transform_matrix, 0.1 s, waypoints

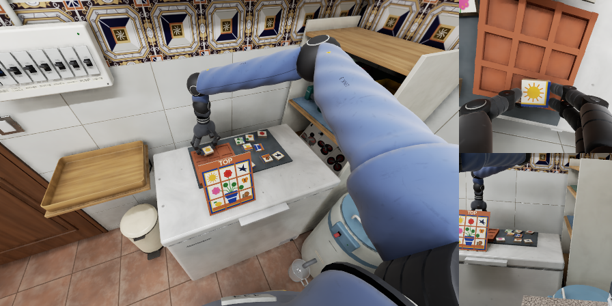R 848 -84 74, 0 1 -100, -26 97 1, 51, tips 0 -37 176, 15 36 178, -15 36 178. Base. Camera 138 -25 757, 68 -18 -72, -25 -97 0
matrix: -0.966 -0.260 -0.002 0.848 -0.260 0.965 0.005 -0.084 0.001 0.006 -1.000 0.074; gripper: 0.051; thumb: 0.000 -0.037 0.176; index: 0.015 0.036 0.178; middle: -0.015 0.036 0.178
base: 0.000 0.000 0.000

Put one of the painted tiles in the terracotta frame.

matrix: -0.985 -0.175 0.002 0.849 -0.175 0.984 0.013 -0.063 -0.004 0.012 -1.000 0.073; gripper: 0.037; thumb: 0.000 -0.031 0.175; index: 0.015 0.030 0.177; middle: -0.015 0.030 0.177
